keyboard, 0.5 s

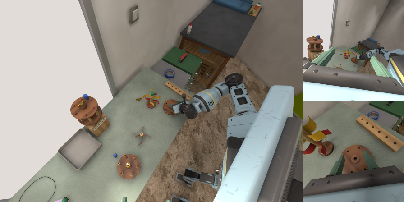R 214 877 505, -27 70 66, 92 -1 39, 56. L 10 460 -49, 6 11 99, 99 -10 -5, 110. Base. Camera 1757, 4 86 51, 100 -5 0

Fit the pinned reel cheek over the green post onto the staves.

R> a3 f47 w5
